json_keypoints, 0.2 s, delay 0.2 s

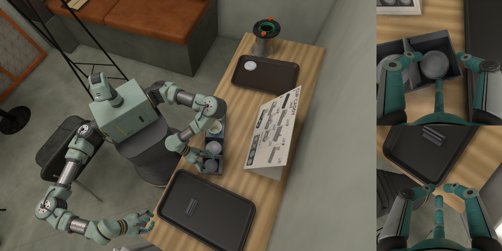R 546 -167 107, 8 51 -86, 55 -74 -39, 20, tips 0 -18 146, 16 9 146, -15 9 146. L 467 214 49, 60 38 -71, 77 -51 38, 76, tips 0 46 146, 40 -23 146, -40 -23 146. Base. Camera 748 106 1130, -45 13 -89, 53 83 -15
{"right": {"points": [536.4, -228.7, 209.9, 535.5, -152.7, 115.0, 557.4, -182.2, 99.5], "thumb": [0.0, -17.8, 146.5], "index": [15.7, 9.1, 146.0], "middle": [-15.3, 8.8, 146.2]}, "left": {"points": [395.6, 168.5, 134.1, 504.2, 189.6, 67.3, 430.1, 238.6, 31.1], "thumb": [0.0, 46.1, 146.3], "index": [39.6, -23.1, 146.5], "middle": [-39.7, -23.2, 146.3]}, "base": [0.0, 0.0, 0.000]}

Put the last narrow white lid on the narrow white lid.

{"right": {"points": [545.5, -178.9, 213.2, 541.0, -102.9, 118.3, 564.5, -131.0, 103.0], "thumb": [0.0, -17.9, 146.5], "index": [16.0, 9.3, 146.1], "middle": [-15.4, 9.0, 146.1]}, "left": {"points": [397.1, 161.9, 172.1, 504.2, 183.2, 104.4, 433.5, 230.8, 69.9], "thumb": [0.0, 42.1, 146.2], "index": [36.6, -21.1, 146.5], "middle": [-36.7, -21.2, 146.3]}, "base": [0.0, 0.1, 0.000]}
